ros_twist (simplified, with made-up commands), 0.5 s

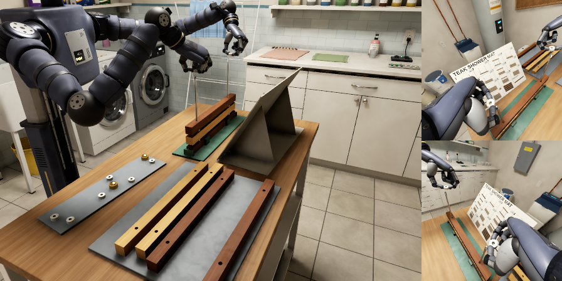R 571 -66 294, -9 38 -92, 97 23 0, 6, tips 18 32 106, 19 60 108, 7 45 63, -10 43 56, -22 42 51. L 655 210 294, -23 -31 -92, -80 60 0, 7, tips 17 -31 106, 18 -61 108, 7 -45 62, -11 -42 56, -22 -42 51. Base. Camera 785 -1032 550, -15 88 -46, 99 17 -1

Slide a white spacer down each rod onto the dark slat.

right_twist: {linear: {x: -0.014, y: 0.015, z: -0.024}, angular: {x: 0.00, y: 0.00, z: 0.00}}
right_gripper: {position: 0.000}
right_thumb: {thumb_x: 0.000, thumb_y: 0.000, thumb_z: 0.000}
right_index: {index_x: 0.000, index_y: 0.000, index_z: 0.000}
right_middle: {middle_x: 0.000, middle_y: 0.000, middle_z: 0.000}
right_ring: {ring_x: 0.000, ring_y: 0.000, ring_z: 0.000}
right_little: {little_x: 0.000, little_y: 0.000, little_z: 0.000}
left_twist: {linear: {x: -0.016, y: -0.008, z: -0.025}, angular: {x: 0.00, y: 0.00, z: 0.00}}
left_gripper: {position: 0.000}
left_thumb: {thumb_x: 0.000, thumb_y: 0.000, thumb_z: 0.000}
left_index: {index_x: 0.000, index_y: 0.000, index_z: 0.000}
left_middle: {middle_x: 0.000, middle_y: 0.000, middle_z: 0.000}
left_ring: {ring_x: 0.000, ring_y: 0.000, ring_z: 0.000}
left_little: {little_x: 0.000, little_y: 0.000, little_z: 0.000}
cmd_vel: {linear: {x: 0.000, y: 0.000}, angular: {z: 0.000}}
